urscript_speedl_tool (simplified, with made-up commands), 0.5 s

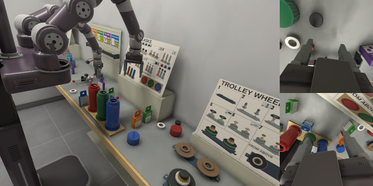R -9 326 870, 0 100 -1, 99 0 -12, 84. L -324 528 1285, 0 100 0, 50 0 -86, 68. Base. Camera 598, 5 46 89, 99 -10 0

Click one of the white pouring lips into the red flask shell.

right: speedl(in_tool([-0.004, 0.005, 0.002, 0.01, 0.00, 0.00]), a=5)
right: rq_move(28)
left: speedl(in_tool([0.000, 0.004, -0.002, 0.01, 0.00, 0.00]), a=5)
left: rq_move(71)
set_base([-0.005, 0.064, 0.005])
